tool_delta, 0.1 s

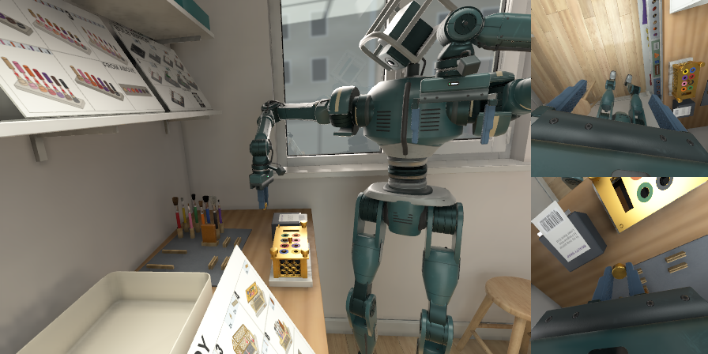R -29 344 968, 0 100 0, -39 0 -92, 23. L 377 85 579, 0 100 0, -84 0 54, 110. Base. Camera 517, -2 24 97, 100 6 0

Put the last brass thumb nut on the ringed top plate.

R535510498500500482477 L500500500 B500500500
